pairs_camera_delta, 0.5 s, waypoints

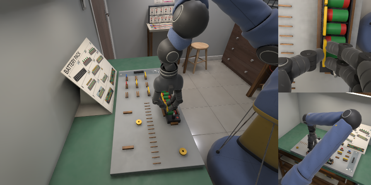R 124 58 590, 11 70 70, 99 -13 -3, 0, tips 0 -11 175, 15 10 177, -15 10 177. Base. Camera 1332, -5 -77 -64

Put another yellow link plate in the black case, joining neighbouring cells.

position x=-1 y=+6 z=+3 rotation rx=-1.3 ry=+0.0 rz=+0.1 thumb thumb_x=+0 thumb_y=+27 thumb_z=-15 index index_x=+0 index_y=-21 index_z=-11 middle middle_x=+0 middle_y=-20 middle_z=-10 | base forward=+0 left=+0 turn_left=+0.0
